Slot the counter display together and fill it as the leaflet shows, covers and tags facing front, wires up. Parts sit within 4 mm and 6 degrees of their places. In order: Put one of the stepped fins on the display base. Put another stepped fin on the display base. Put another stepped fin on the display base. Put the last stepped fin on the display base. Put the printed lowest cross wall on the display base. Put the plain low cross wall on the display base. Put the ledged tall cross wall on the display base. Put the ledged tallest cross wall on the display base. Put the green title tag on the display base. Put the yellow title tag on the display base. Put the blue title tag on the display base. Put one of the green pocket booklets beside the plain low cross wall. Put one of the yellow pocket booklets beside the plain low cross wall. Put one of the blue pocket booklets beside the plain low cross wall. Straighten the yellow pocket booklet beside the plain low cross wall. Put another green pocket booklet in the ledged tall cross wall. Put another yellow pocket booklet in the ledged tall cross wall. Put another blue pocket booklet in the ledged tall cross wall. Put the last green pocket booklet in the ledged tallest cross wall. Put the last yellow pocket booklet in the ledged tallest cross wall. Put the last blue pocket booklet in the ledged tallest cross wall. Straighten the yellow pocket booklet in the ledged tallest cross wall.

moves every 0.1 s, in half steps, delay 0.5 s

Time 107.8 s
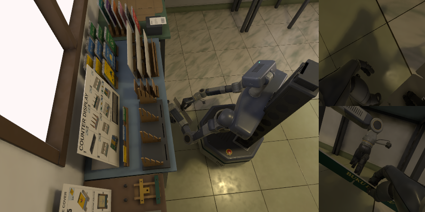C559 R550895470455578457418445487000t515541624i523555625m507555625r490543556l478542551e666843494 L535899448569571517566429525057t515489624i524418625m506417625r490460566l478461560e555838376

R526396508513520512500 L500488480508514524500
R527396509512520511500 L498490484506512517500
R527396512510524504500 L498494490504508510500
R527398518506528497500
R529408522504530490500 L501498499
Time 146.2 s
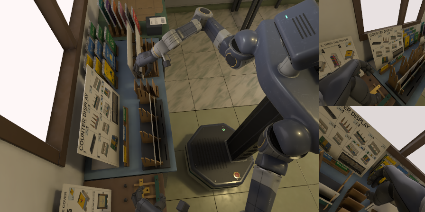C559 R476690413487599499401487490013t515533624i524561625m507561625r490540566l479539559e555662478 L490684270507583556597509475056t515489624i524418625m506417625r490460566l478461560e573690243

R480510608501500499500e511508503
R481514607e506512500
R481518604500500500500e499510499
R481520598
R483528570
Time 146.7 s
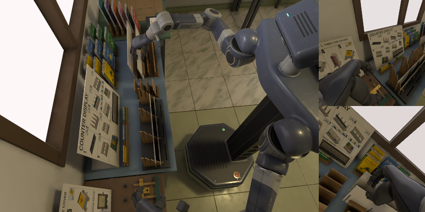C559 R469691443488599499401488490013t515533624i524561625m507561625r490540566l479539559e567667482 L490685270507583556597509475056t515489624i524418625m506417625r490460566l478461560e574690243

R489532537
R496520516
R500506503
hold
hold
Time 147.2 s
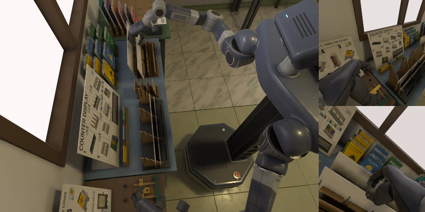C559 R463695472489599499401489490013t515533624i524561625m507561625r490540566l479539559e569670483 L490685271507583556597509475056t515489624i524418625m506417625r490460566l478461560e574690243

hold
Re490518493
Re483538486
R501498499e478544482
Re476544479
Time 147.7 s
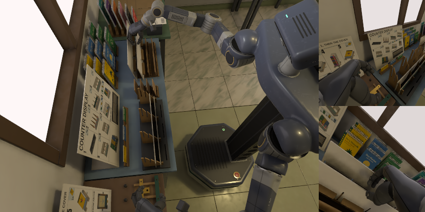C559 R462700477489599499401489490013t515533624i524561625m507561625r490540566l479539559e568672482 L490684271507583556597509475056t515489624i524418625m506417625r490460566l478461560e574690243

Re475542476
Re475536476
hold
hold
R503498500
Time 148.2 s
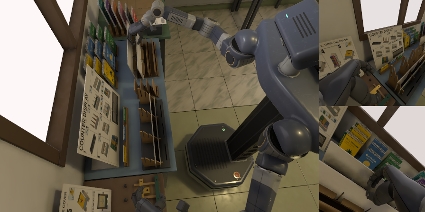C559 R462700477489599499401489490013t515533624i524561625m507561625r490540566l479539559e565679479 L490685271507583556597509475056t515489624i524418625m506417625r490460566l478461560e574690243

hold
hold
R504510501500500497500
R507520501
R508526500
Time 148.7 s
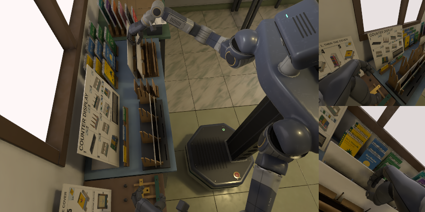C559 R462700477489599499401489490013t515533624i524561625m507561625r490540566l479539559e562686475 L490685271507583556597509475056t515489624i524418625m506417625r490460566l478461560e574690243

R508526500
R508524500
R508522500
R506512500
hold
hold
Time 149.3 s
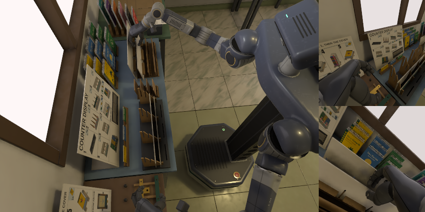C559 R463704477490600499401490490013t515533624i524561625m507561625r490540566l479539559e563688475 L490685271507583556597509475056t515489624i524418625m506417625r490460566l478461560e574690243

Rt500504500i500497500m500496500
Rt500505500i500496500
Rt500505500i500496500m500495500
Rt500505500i500496500m500495500
Rt500505500i500496500m500495500
Rt499500500i500496500m499500500
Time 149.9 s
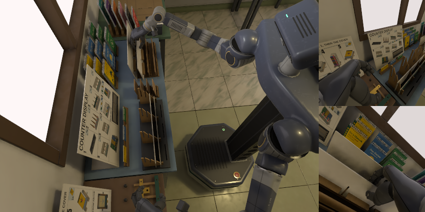C559 R464708477490600499401490490013t515533624i524561625m507561625r490540566l479539559e564692474 L490685271507583556597509475056t515489624i524418625m506417625r490460566l478461560e574690243

Rt500503499i500499500m500499499
R501500501t501514495i499495498m499494497r500500499l500500499
Rt503525490i497491496m499489495r500500497l500500497
Rt504530486i497486494m499485493
Rm499485492r500500497l501500497
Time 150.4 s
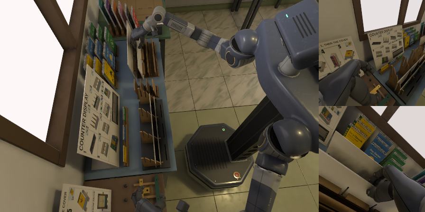C559 R464708477490600499401490490002t515538625i524556625m507555626r490540566l479539559e564691474 L490685271507583556597509475056t515489624i524418625m506417625r490460566l478461560e574690243

Rt503528486r500500497
Rl501501498
Rr500500497l500500498
hold
R503498500499500499500i495486494r500501497l500500498
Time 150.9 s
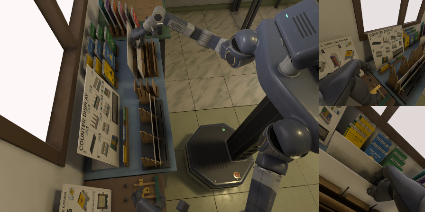C559 R464708477490600499401490490000t515541624i524555625m507555625r490540563l479539557e564691474 L490685271507583556597509475056t515489624i524418625m506417625r490460566l478461560e574690243

R504498498500500492500
R504498498501500484500
R504498498503500489500t504528487r499501498l500501499
R503498500501500496500
hold
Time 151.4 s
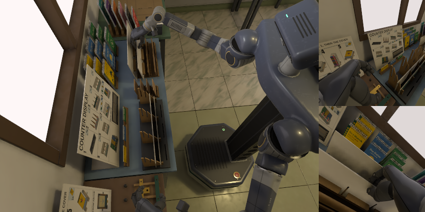C559 R464708477491600499401491490000t516541624i525554625m507555625r490540559l479539554e564691474 L490685271507583556597509475056t515489624i524418625m506417625r490460566l478461560e574690243

Rr500502499l500501499
hold
hold
R503500500
hold
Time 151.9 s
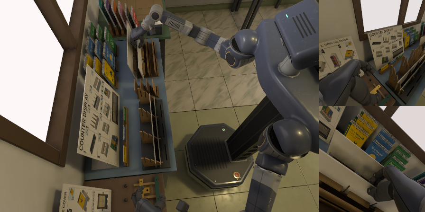C559 R464708477499600500401499490000t515541624i523554625m507554625r490542556l478541552e562688475 L490685270507583556597509475056t515489624i524418625m506417625r490460566l478461560e574690243

hold
Rl501499503
hold
Rl501499503
Rl501498502
hold
Rl502498502
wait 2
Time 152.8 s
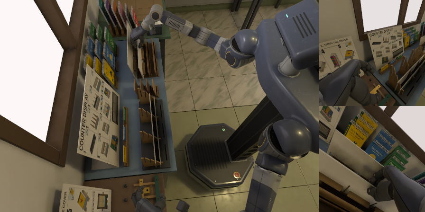C559 R465708477499600500401499490000t515541624i523554625m507554625r490543556l479541553e562688475 L490685270507583556597509475056t515489624i524418625m506417625r490460566l478461560e574690243

hold
R500492500
R499482499
R499478499
R499480499
R500486500
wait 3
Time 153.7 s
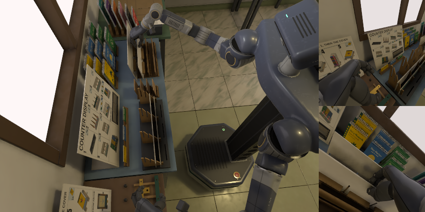C559 R464706477499600500401499490000t515541624i523554625m507554625r490543556l480538556e561687475 L490685271507583556597509475056t515489624i524418625m506417625r490460566l478461560e574690243

R504472498500500503500
R507442498499500507500
R511414500497500511500
R511400500497500514500e500462514
R513394498499498516500e500456514
R515398490499498513500e499460510
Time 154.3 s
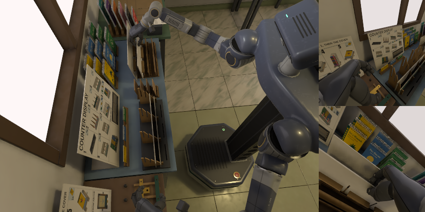C559 R464704477499600500401499490000t515541624i523554625m507554625r490543556l480538556e560686475 L490684271507583556597509475056t515489624i524418625m506417625r490460566l478461560e574690243

R520424459499500510500e502476507
R527458426499500507500
R531484407
R532498400
R530504396e494510494
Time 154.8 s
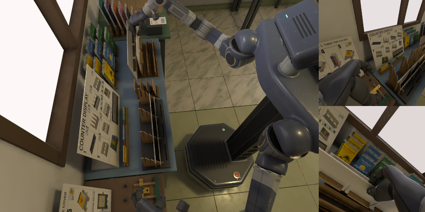C559 R466681477488599498401488490000t515541624i523554625m507554625r490543556l480538556e561678478 L490684271507583556597509475056t515489624i524418625m506417625r490460566l478461560e574690243

R527506396e487502493
R523504395e476498491
R519502393e467494488
R516500394e457484484
R513498394e449480478
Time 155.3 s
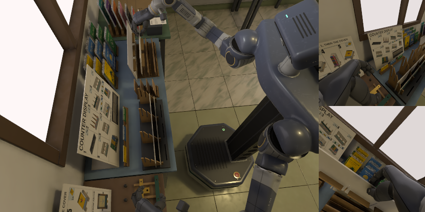C559 R472671457482598498402482490000t515541624i523554625m507554625r490543556l480538556e561677478 L490684270507583556597509475056t515489624i524418625m506417625r490460566l478461560e574690243

R513500394e443478470
R513498394e438474463
R513498394e437470462
R512498395
R512498395
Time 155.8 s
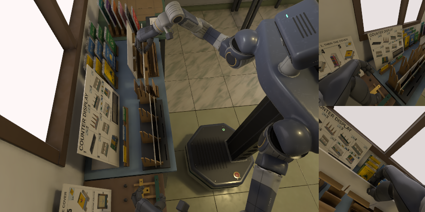C559 R478672428482598498402482490000t515541624i523554625m507554625r490543556l480538556e555676476 L490685270507583556597509475056t515489624i524418625m506417625r490460566l478461560e574690243

R512498395
R513498394e439464428
R513498394e445464425
R513498396e449472415
R513500396e456474410
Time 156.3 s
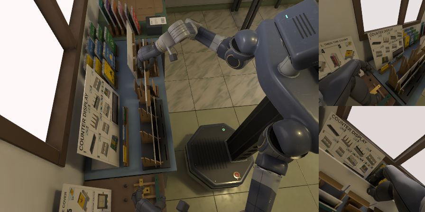C559 R481672399483598498402482490000t515541624i523554625m507554625r490543556l480538556e538668466 L490685270507583556597509475056t515489624i524418625m506417625r490460566l478461560e574690243

R513498396
R512500404
R503514433
R496524466
R497518489
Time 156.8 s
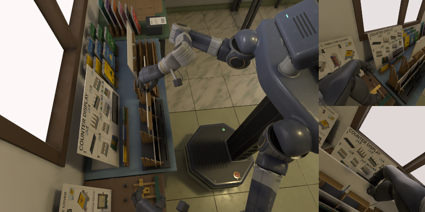C559 R484672370483598498402483490000t515541624i523554625m507554625r490543556l480538556e521660445 L490685270507583556597509475056t515489624i524418625m506417625r490460566l478461560e574690243

R501506501
hold
hold
hold
hold
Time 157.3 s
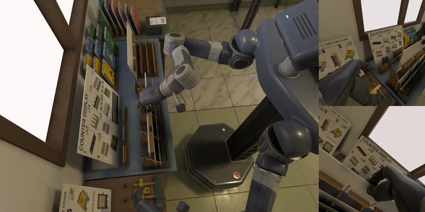C559 R485675348483598498402483490000t515541624i523554625m507554625r490543556l480538556e515657425 L490685270507583556597509475056t515489624i524418625m506417625r490460566l478461560e574690243

hold
R502498504
R502498504
hold
hold
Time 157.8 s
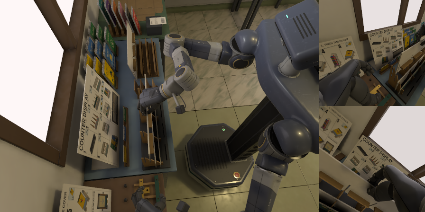C559 R485676348483598498402482489000t515541624i523554625m507554625r490543556l480538556e515657425 L490685270507583556597509475056t515489624i524418625m506417625r490460566l478461560e574690243

R494502503500496497500
R490506502500494494500
R493510502
R499514501
R501520501e502504507
R503524503e502510507
R503534503e502522507
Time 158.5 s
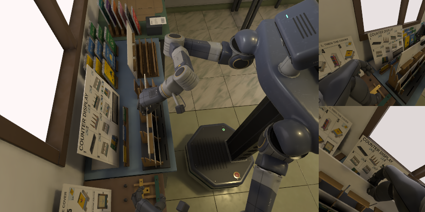C559 R484676348483599498402483488000t515541624i523554625m507554625r490543556l480538556e515658426 L490685270507583556597509475056t515489624i524418625m506417625r490460566l478461560e574690243

R501544501e503528506
R500546503e504528507
R502544504e504526507
R503538503e503520506
R501530501
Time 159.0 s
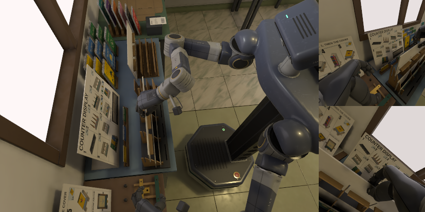C559 R483681348485599497402485487000t515541624i523554625m507554625r490543556l480538556e515660427 L490685270507583556597509475056t515489624i524418625m506417625r490460566l478461560e574690243

R501536501
R504548501
R503554503
R501550501
R501536501e504516504
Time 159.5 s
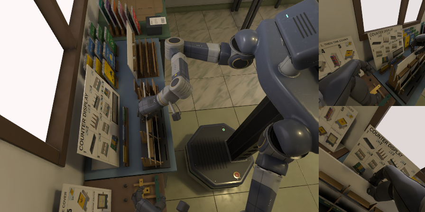C559 R483693348485599497402485487000t515541624i523554625m507554625r490543556l480538556e516667429 L490685270507583556597509475056t515489624i524418625m506417625r490460566l478461560e574690243

R503522503e503508506
R502508504e501502501
hold
hold
Rt503522491i498489496m499489495l500499501
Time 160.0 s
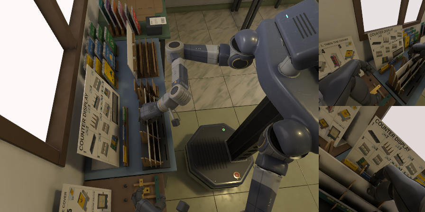C559 R483705348485599497402485487000t515541624i523554625m507554625r490543556l480538556e518674430 L490685270507583556597509475056t515489624i524418625m506417625r490460566l478461560e574690243

Rt501508498i499496499m500496499
Rt500499500i500501500m500501500l500501500
Rt500498500i500502500m500502500l500501499
Rt500497499i500503499m500503499
Rt500496500i500504500m500504500l501500500
Rt500494500i500506500m500505500r500498504l501500502
Ri500503500r500497506l500500502
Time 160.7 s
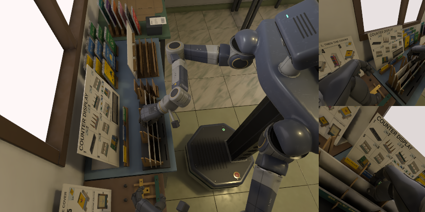C559 R483708348485599497402485487000t515540625i523555626m507554626r490543556l479537556e518675431 L490685270507583556597509475056t515489624i524418625m506417625r490460566l478461560e574690243

Rr500499504
Rr500498504l500501501
R501494501m499500500r500498503
R501472501r500498503l500501501
R503448503r500500502l500500501
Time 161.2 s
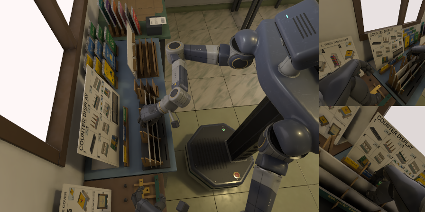C559 R483708348485599497402485487012t515534625i523561625m507560625r490542558l479538557e518675431 L490685270507583556597509475056t515489624i524418625m506417625r490460566l478461560e574690243

R506426514l500500501e494462503
R506416531r500501501e498456517
R494438561500500497500r500501501e511474546
R481468590500500494500r500501501e527498573
R473484604500502494500e537508583
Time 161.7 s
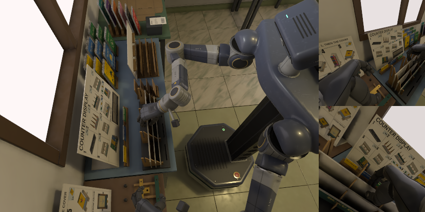C559 R483704348485599497402485487014t515532625i523561625m506561625r490539564l479539558e518674431 L490685270507583556597509475056t515489624i524418625m506417625r490460566l478461560e574690243

R471492605500502494500e541512575
R471492602501500496500e545510574
R471492602501500496500e545510563
R471492602501502496500e547508558
R471492602501502496500
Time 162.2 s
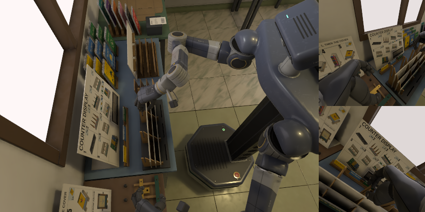C559 R480689363487599497402487487014t515532625i523561625m506561625r490540566l478539559e520667440 L490685270507583556597509475056t515489624i524418625m506417625r490460566l478461560e574690243

R471490602500500494500
R471492602500500494500
R471492602501502496500e535502530
R471492602501502496500e530494526
R471490602501500496500e524492521
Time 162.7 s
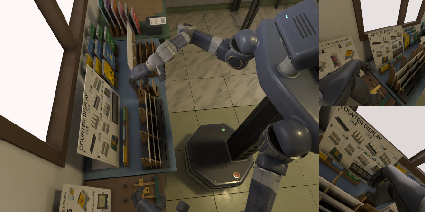C559 R472687391492600498401492488014t515532625i523561625m506561625r490540566l479539559e532670459 L490685270507583556597509475056t515489624i524418625m506417625r490460566l478461560e574690243

R471492602501500496500e520494517
R473494604501502496500e516494512
R474496602501502496500e509490508
R475498601501500496500e506490506
R477500602501500496500e499488501
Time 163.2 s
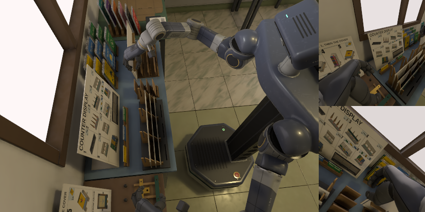C559 R464685419497600499401497489014t515532625i523561625m506561625r490540566l479539559e543671469 L490685270507583556597509475056t515489624i524418625m506417625r490460566l478461560e574690243

R477502602e497486500
R477506602501502499500e494486497
R480508602503502497500e486484492
R482512594e484482490
R484522565501500499500
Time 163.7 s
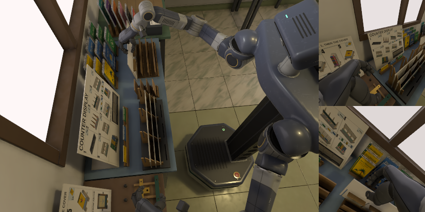C559 R456684447502600499401502489014t515532625i523561625m506561625r490540566l479539559e547669473 L490685270507583556597509475056t515489624i524418625m506417625r490460566l478461560e574690243

R489528537
R496520513
R500506503
hold
hold
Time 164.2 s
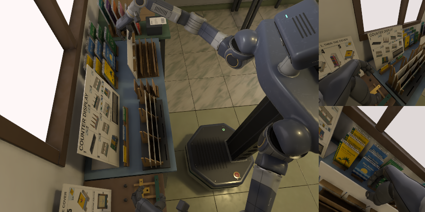C559 R450687474505600500401505490014t515532625i523561625m506561625r490540566l479539559e545664472 L490685271507583556597509475056t515489624i524418625m506417625r490460566l478461560e574690243

hold
hold
R503498497
hold
R503498497
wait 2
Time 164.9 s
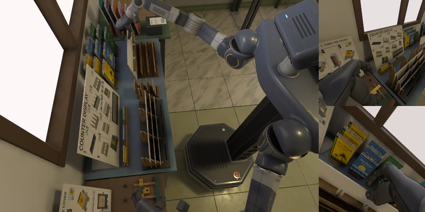C559 R449691477505600500401505490014t515532625i523561625m506561625r490540566l479539559e543665471 L490685271507583556597509475056t515489624i524418625m506417625r490460566l478461560e574690243

hold
R506510500
R507522501
R507526501
R508526500
R508524500
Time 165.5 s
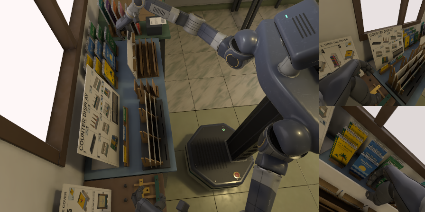C559 R449691477505600500401505490014t515532625i523561625m506561625r490540566l479539559e543665471 L490685271507583556597509475056t515489624i524418625m506417625r490460566l478461560e574690243

R507520501
R506512500
hold
hold
hold
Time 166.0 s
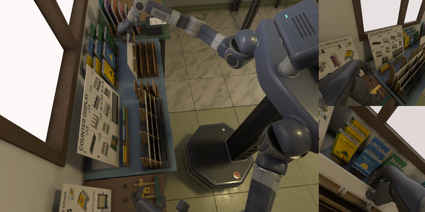C559 R450697477505600500401505490014t515532625i523561625m506561625r490540566l479539559e545669471 L490685271507583556597509475056t515489624i524418625m506417625r490460566l478461560e574690243

Rt500506500i501496500m500495500
hold
Rt500506500i500496500m500495500
Rt500505500i500495500m500495500
Rt500505500m500495500
Rt500500499i500495500m500500499
Rt500509497i499497499m500497498
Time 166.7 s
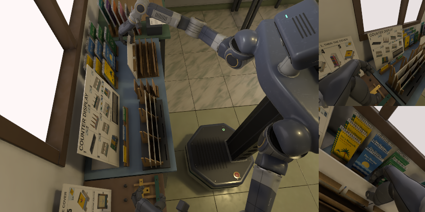C559 R451699477505600500401505490012t515533625i523560625m506560625r490540566l479539559e546671472 L490685271507583556597509475056t515489624i524418625m506417625r490460566l478461560e574690243

Rt502520492i498493496m500492495r500500498l500501498
Rt503530486i497489494m499487493r500500497l501500497
Rt504530486i497486494m499486493r500500497l501501497
Rr500500497l501501497
Ri496486494r500500497
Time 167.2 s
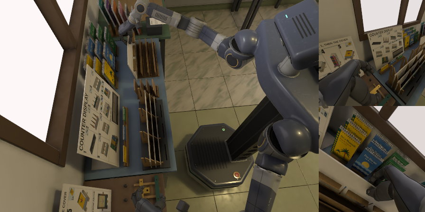C559 R451699477505600500401505490001t515538625i524555626m506555626r490540566l479539559e546671472 L490685270507583556597509475056t515489624i524418625m506417625r490460566l478461560e574690243

Rt502529486m496486492r500500497l500500498
Rr500500497l500500498
hold
Rl502498502
hold
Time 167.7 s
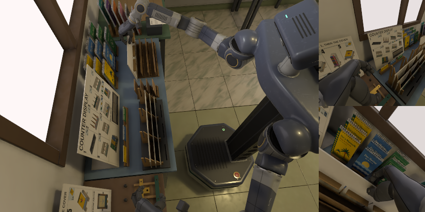C559 R451699477505600500401505490000t516541624i525554625m509554625r490540562l479540556e546671472 L490685271507583556597509475056t515489624i524418625m506417625r490460566l478461560e574690243

hold
Rl501498503
hold
Rl502498502
hold
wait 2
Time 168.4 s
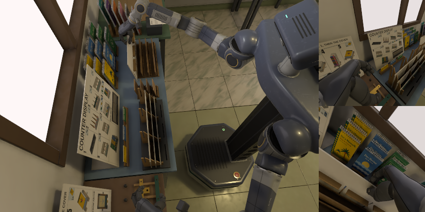C559 R451699477505600500401505490000t516541624i524554625m509554625r491540559l480537556e546671472 L490685271507583556597509475056t515489624i524418625m506417625r490460566l478461560e574690243

hold
R500488500
R499480499
R497476497
R499480499
R500488500
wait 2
R508472500500500503500
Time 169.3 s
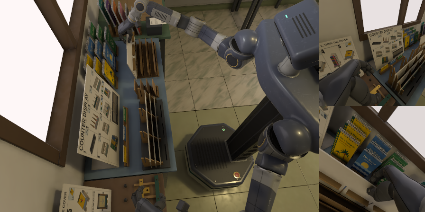C559 R450697477505600500401505490000t516541624i524554625m509554625r491540559l481535557e546670472 L490685271507583556597509475056t515489624i524418625m506417625r490460566l478461560e574690243

R516442501500500508500e514476514
R523416502499500513500
R528404502497500514500
R530398501497500514500
R530398501499500516500
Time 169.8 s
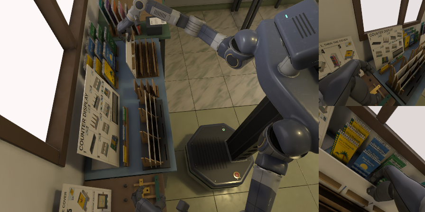C559 R450695477505600500401505490000t516541624i524554625m509554625r491540559l481535557e545668471 L490685271507583556597509475056t515489624i524418625m506417625r490460566l478461560e574690243

R531398496499500516500e521462512
R532404487497500514500
R534436453499500510500
R536472419
R535496403
